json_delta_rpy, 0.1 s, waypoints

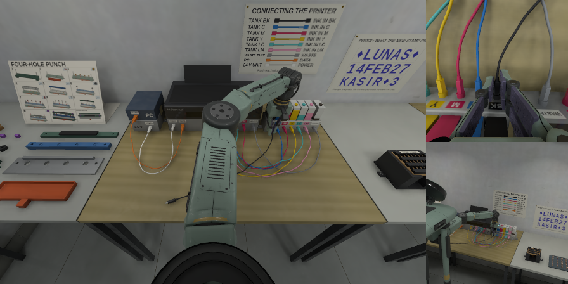R 843 -274 44, 1 0 -100, -3 100 0, 11. Base. Head 0 45. Camera 237 0 570, 71 0 -71, 0 -100 0

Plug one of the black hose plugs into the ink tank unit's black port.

{"arm": {"position": {"x": 0.5, "y": 0.0, "z": 0.0}, "rotation": {"roll": 0.0, "pitch": 0.5, "yaw": -0.3}, "grip": 0.18}, "base": {"forward": -0.6, "left": 0.4, "turn_left": 0.0}, "head": {"pan": 0.5, "tilt": -0.1}}
